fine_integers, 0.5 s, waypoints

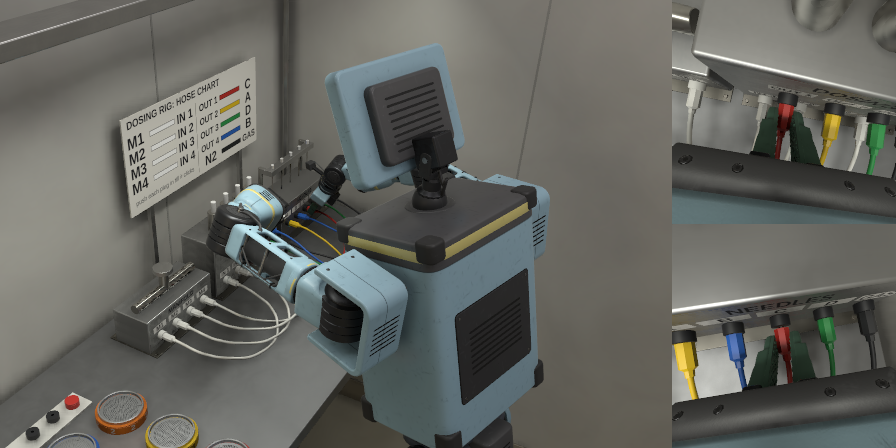R 730 -335 69, 52 -2 -85, 31 -93 21, 15. L 614 44 113, 45 15 -88, 30 -95 -1, 15. Base. Camera -717 1052 1218, 60 -62 -51, -70 -71 4
72994,-33541,6873,28631,5433,7999,1519,61355,4442,11271,-29381,-4447,-7325,1520,0,0,0

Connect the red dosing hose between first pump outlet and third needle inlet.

73584,-33431,6926,28506,5407,8294,0,61238,4401,11218,-29339,-4427,-7756,0,78,0,12
